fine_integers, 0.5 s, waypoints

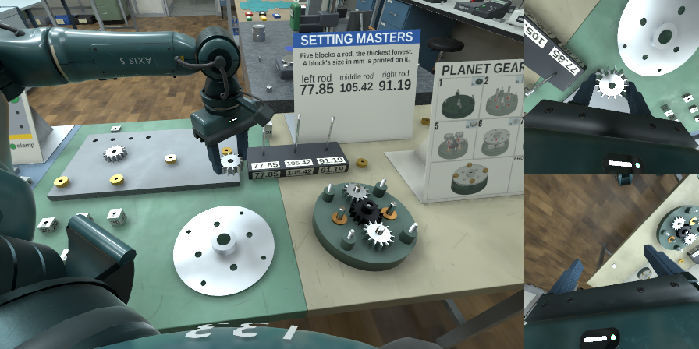R 382 -291 335, 0 0 -100, 0 100 0, 110. L 406 298 114, 0 0 -100, -95 30 0, 54. Base. Head 30 43. Camera 100 42 446, 63 37 -69, 51 -86 0
38198,-29080,33490,-4,31413,-5,11000,40644,29841,11424,-18629,25295,-63,5365,0,0,0,5323,7555

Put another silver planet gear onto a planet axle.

38211,-29121,33436,2,31414,3,11000,42903,10664,11343,-25280,18657,-26,4366,-13,6,1,5311,7554
